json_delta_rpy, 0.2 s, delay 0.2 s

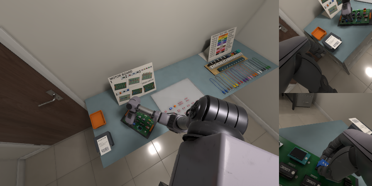R 324 -226 50, -18 4 -98, 9 100 2, 10, tips 15 34 124, 21 59 125, 5 58 125, -12 43 56, -28 41 51. L 346 280 370, -23 8 -97, -55 81 20, 96, tips 15 12 123, 26 -105 124, 5 -106 125, -16 -106 122, -40 -102 103. Base. Head -64 60. Camera 189 -60 936, 22 -45 -87, -90 -44 0

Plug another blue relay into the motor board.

{"right": {"position": {"x": -3.1, "y": 0.7, "z": -2.0}, "rotation": {"roll": -0.7, "pitch": -5.3, "yaw": 0.1}, "grip": 0.00}}
